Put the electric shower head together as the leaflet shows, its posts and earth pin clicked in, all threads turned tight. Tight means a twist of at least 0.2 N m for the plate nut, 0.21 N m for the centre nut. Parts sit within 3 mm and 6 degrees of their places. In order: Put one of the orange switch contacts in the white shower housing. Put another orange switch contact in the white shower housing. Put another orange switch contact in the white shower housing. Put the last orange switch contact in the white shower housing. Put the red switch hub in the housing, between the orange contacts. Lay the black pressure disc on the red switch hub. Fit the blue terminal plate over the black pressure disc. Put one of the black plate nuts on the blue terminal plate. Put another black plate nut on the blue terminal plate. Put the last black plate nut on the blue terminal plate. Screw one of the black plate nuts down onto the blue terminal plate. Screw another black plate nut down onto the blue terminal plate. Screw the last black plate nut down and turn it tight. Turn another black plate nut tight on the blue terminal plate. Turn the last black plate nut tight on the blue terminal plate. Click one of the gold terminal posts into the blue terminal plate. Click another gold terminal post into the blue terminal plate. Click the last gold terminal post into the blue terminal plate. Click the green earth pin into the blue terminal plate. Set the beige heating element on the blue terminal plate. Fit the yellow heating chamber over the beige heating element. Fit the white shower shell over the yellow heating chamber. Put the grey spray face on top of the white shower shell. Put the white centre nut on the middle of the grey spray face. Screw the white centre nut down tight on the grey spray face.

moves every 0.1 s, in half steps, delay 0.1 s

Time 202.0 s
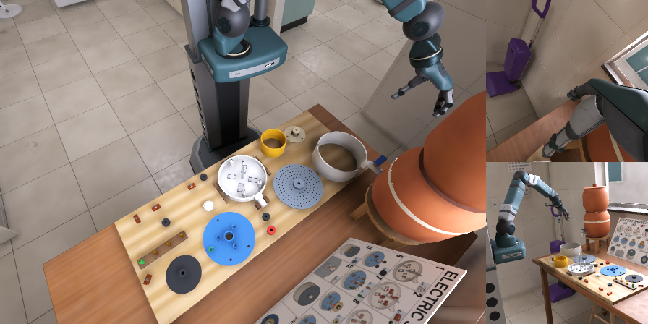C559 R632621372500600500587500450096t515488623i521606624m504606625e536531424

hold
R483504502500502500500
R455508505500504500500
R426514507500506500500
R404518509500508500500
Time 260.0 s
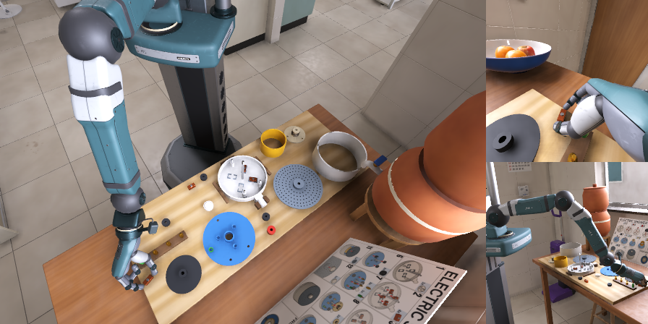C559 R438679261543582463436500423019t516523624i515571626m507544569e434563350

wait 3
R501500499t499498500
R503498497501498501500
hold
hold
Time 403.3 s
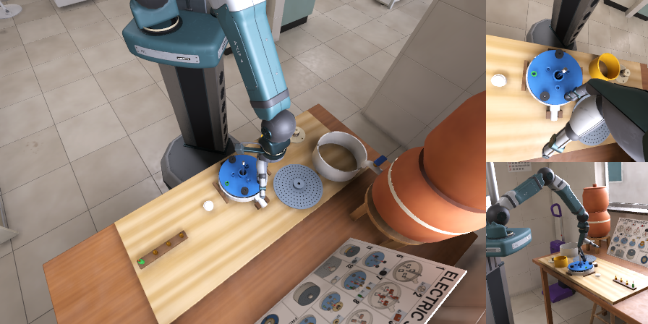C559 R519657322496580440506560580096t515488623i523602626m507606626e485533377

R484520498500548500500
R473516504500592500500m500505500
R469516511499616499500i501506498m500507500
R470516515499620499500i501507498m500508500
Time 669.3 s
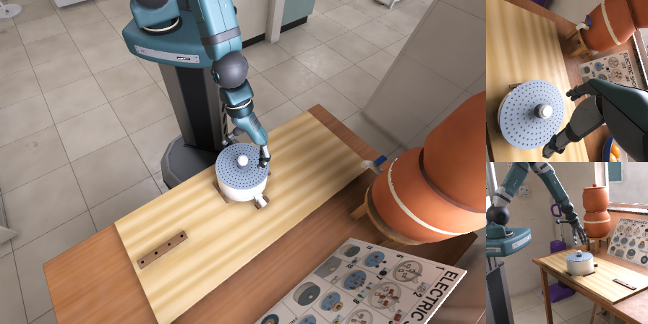C559 R505634336460590482590534473096t515488623i524605624m507606625e468506393

R500486492502398542500
R496496490503398538500
R493504487505398534500
R492510486508398531500
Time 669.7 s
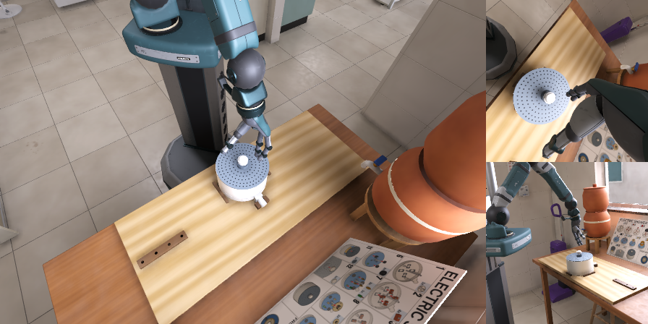C559 R504633333461578452572559537096t515488623i524605624m507606625e471508392

R490512484511402526500
R490512487512412522500
R492512488512428516500
R493510490510448510500
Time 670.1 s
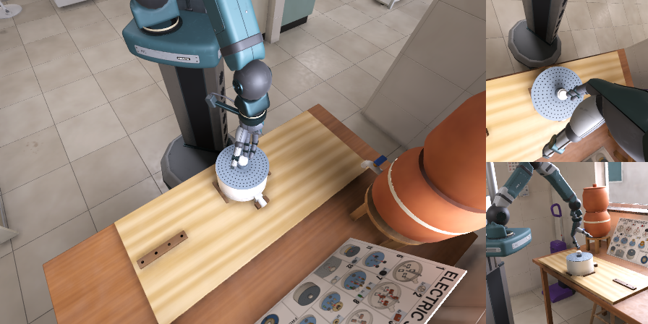C559 R503635330484578440525562574096t515488623i524605624m507606625e473512388

R495506491506466506500
R497502497503482503500
hold
hold
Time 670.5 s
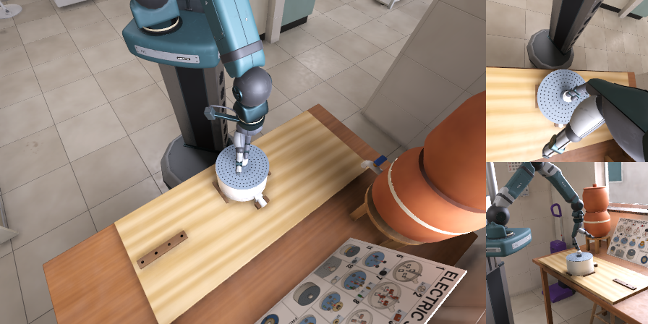C559 R503636329492580440511560579096t515488623i524605624m507606625e473513387

R500500500
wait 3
R500514500
R497526500500508500500
R486522502500548500500
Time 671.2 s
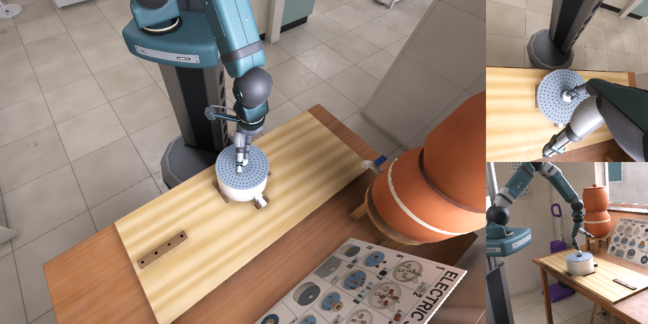C559 R503637329491580440511560579096t515488623i524605625m507604625e473513386

R474520505500592500500i500502499m500504500
R469518511499616499500
R470516518497620500500i499506498m501506500
R474518522499620499500m500508500
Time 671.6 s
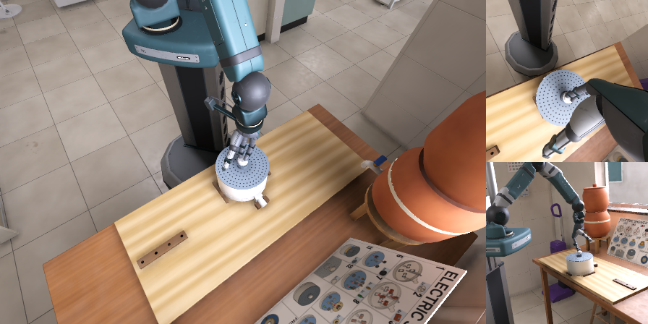C559 R498638333457580458556560557096t515488623i524601626m506602625e472514385

R480518528499620499500i499508497m501508500
R487518529500620500500i499508497m501509500
R495518532501622501500i499509497
R501518533503622500500m501510500
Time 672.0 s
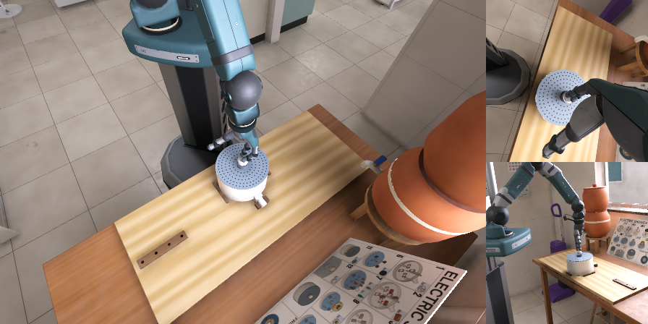C559 R494638340440580504580560493096t515488623i525602625m506603625e470512386

R508518531503622500500i498510496
R516518529504622502500i498510496m500512499
R522518523507622502500i498510496
R525518518507620502500i499511496m500514498
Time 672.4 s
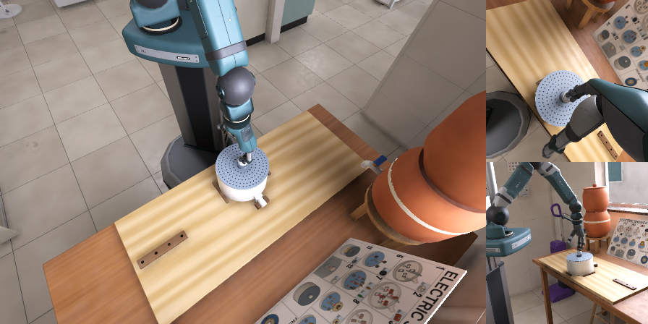C559 R499638348466582547548558434096t515488623i524604625m506602626e469510387

R529518513507620502500
R532518505507622502500m501515498
R533518497508622503500i500510496m501516498
R531518492508620503500m502517497
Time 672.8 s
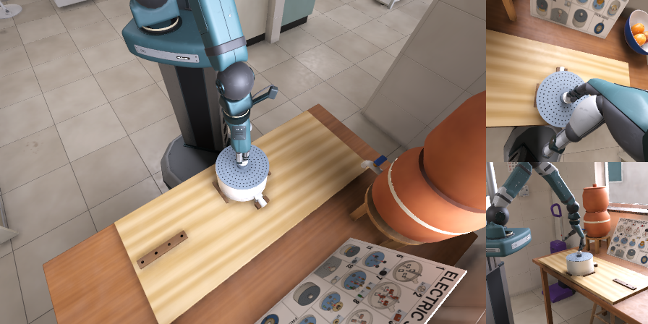C559 R507638349516581556482558421096t515488623i522606624m505603626e470509389

R529518484507620502500i501509496
R525520479504620502500m502517497
R519520474504620502500i501507497m502517497
R513522471504620502500i501506497m502517497
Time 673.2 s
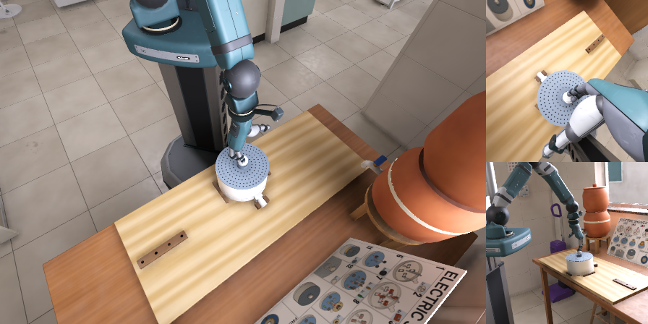C559 R513637344554580526429560463096t515488623i523608623m506604626e472510389

R506522469503612500500i501506497m502517496
R502522482500572500500i501505498m502518496
Ri501503498m502518496
R501522499499506499500i500501499
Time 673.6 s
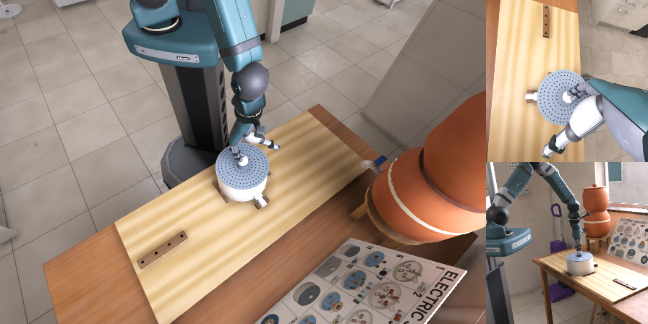C559 R515637338559580490421559514096t515488623i524608623m507605625e473511389

Ri499500500
Ri499495502m501519496
R503520500i499493503
Ri498491503m501520496
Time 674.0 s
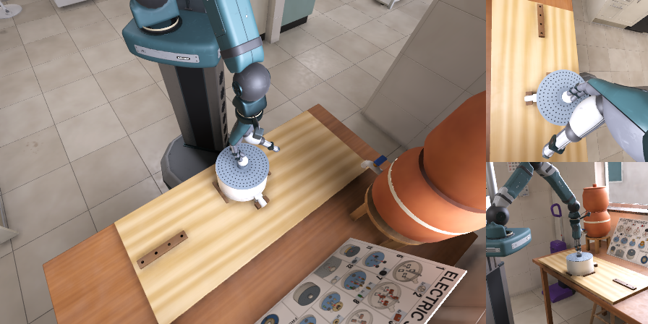C559 R514638338558581490421559516096t515488623i524607623m507604625e473512388

Ri499497502
Ri500503499
Ri501505499m500521495
R503514500
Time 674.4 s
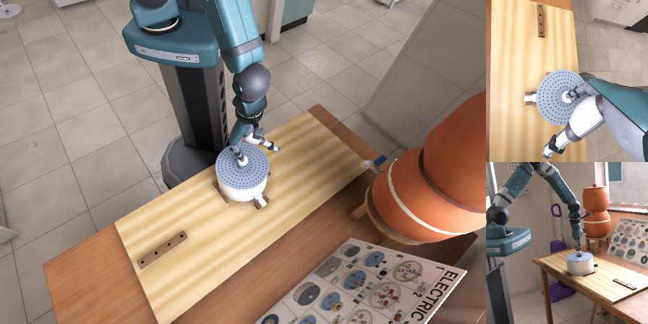C559 R514638338558581491421559516096t515488623i523602625m507604625e473512388

R503500500m500522495
R503492506496478496500
R500496520497432497500m500519495
R494502531497396497500m500512496
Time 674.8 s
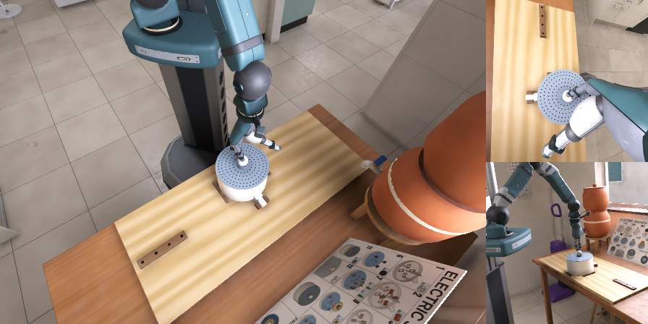C559 R515636339560580497420560506096t515488623i524604625m507617624e472510390

R489504532499382499500m500498500
R484500529499382499500m499485504
R478500526500382500500m499484504
R473498521500380500500m500484503
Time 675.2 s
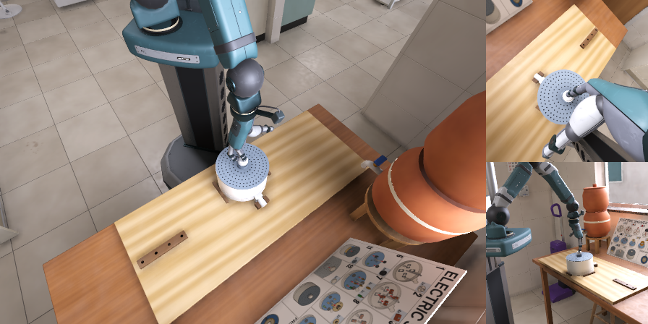C559 R512636347543580542443560444096t515487623i524605625m506617623e470509390

R471500513500380500500m501488502
R469502508500382500500
R466502499500382500500m500500501
R465500492500380500500m500502500
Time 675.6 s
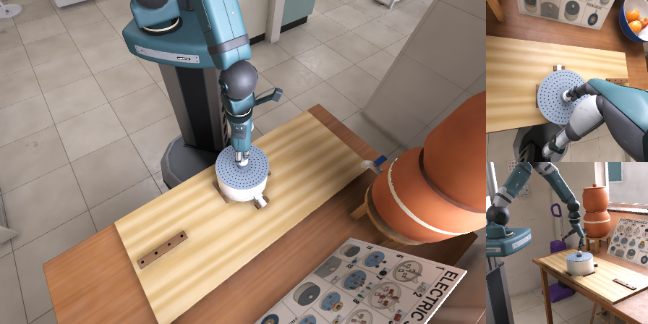C559 R504636350496580560505560420096t515488623i524605625m506604625e469509389

R469500485500380500500
R474500481500382500500
R478500474500382500500
R482500470500382500500
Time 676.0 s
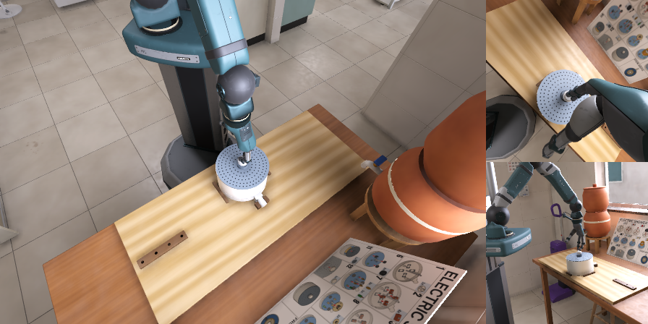C559 R496636346452580536564560452096t515488623i524605625m506606625e469511387

R491502467500380500500
R498500466500380500500
R505500468500380500500
R512500469500382500500
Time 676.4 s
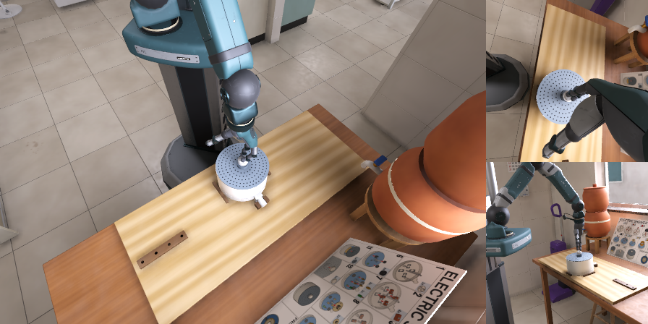C559 R494636337441580486578560518096t515488623i524605625m506606625e470512386

R519500474500382500500
R525500477500382500500
R530500482500380500500
R526506489500402500500
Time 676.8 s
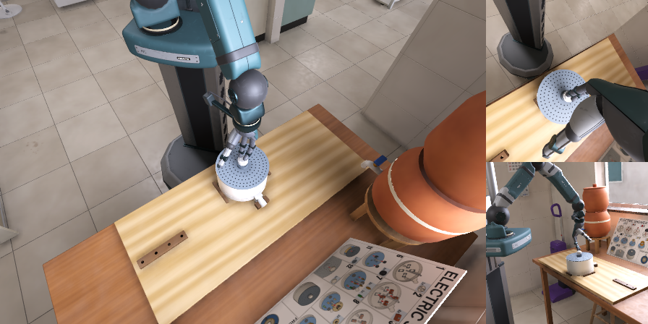C559 R499636330472580447537560571096t515488623i524605625m506606625e472513386

R514520498500448500500
R497524500500506500500
R482520504500566500500
R473518506500604500500i500504499m501505500
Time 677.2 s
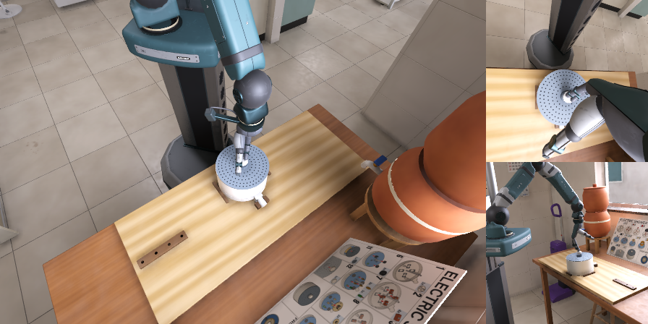C559 R502638330485580442519560578096t515488623i524602625m506603625e473514385

R470518512499618499500
R473518521497622500500i499506498m501507500
R475518526497624500500i499507497
R481518529499622499500i499508497m501508500
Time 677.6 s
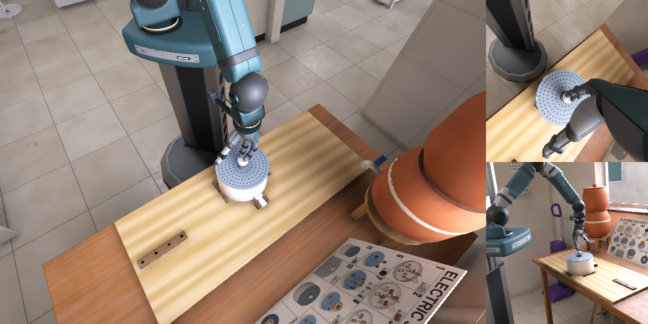C559 R496638335447580472570560538096t515488623i525602626m506603625e472514385

R489518532500622500500i499509497m501509500
R498518532501622501500
R505518531503622500500i498510496m501510500
R512518530504622502500m500511500
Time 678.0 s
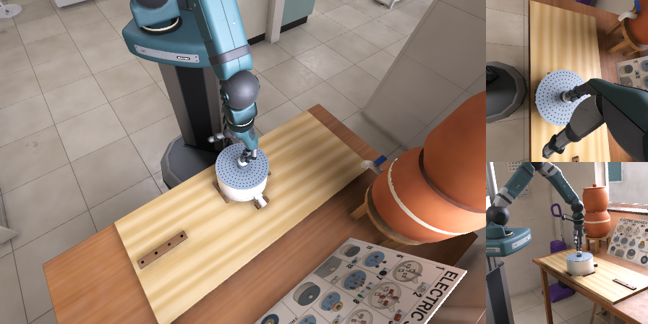C559 R495638343445581521575559470096t515488623i525602625m507602625e470512386

R518518527504624502500i498511496m500512499
R524518522506624503500i498511496m500513499
R527518516507622502500i499511495m500514498
R531518509507622502500m500515498
